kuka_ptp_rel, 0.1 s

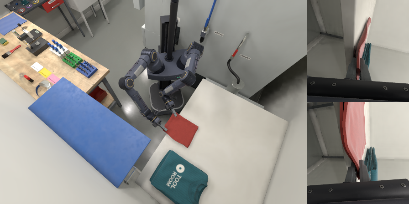R joints 32 72 18 84 -80 -41 -86, 650 -144 878, 73 65 -22, 15 16 98, 7. L joints -26 92 14 89 47 -97 68, 535 -38 877, 93 32 -19, 15 16 98, 7. Torso joints 590. Base. Camera 923 -243 2055, -42 2 -91, 13 99 -3

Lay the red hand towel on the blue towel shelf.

R: PTP_REL {A1 0.30, A2 -0.87, A3 0.24, A4 0.76, A5 -0.19, A6 -0.63, A7 0.70}
R: GRIP(6.8)
L: PTP_REL {A1 -0.52, A2 -0.92, A3 0.14, A4 0.81, A5 0.52, A6 -0.75, A7 -0.56}
L: GRIP(6.9)
